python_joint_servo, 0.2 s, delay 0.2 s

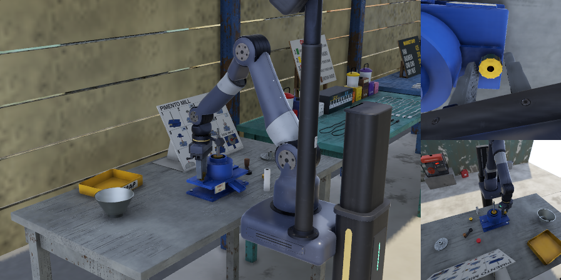R joints 3 36 97 0 47 157, 476 -19 94, 0 0 -100, -35 94 0, 36. Torso joints 520. Base. Camera -799 1441 817, 62 -73 -29, -77 -64 -1
arm.servo_j([0.046, 0.628, 1.691, 0.002, 0.821, 2.732])
arm.gripper.move(0.036)
torso.move(0.520)
base.move(0.000, 0.000, 0.000)

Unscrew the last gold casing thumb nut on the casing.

arm.servo_j([0.045, 0.626, 1.693, -0.001, 0.823, 2.898])
arm.gripper.move(0.000)
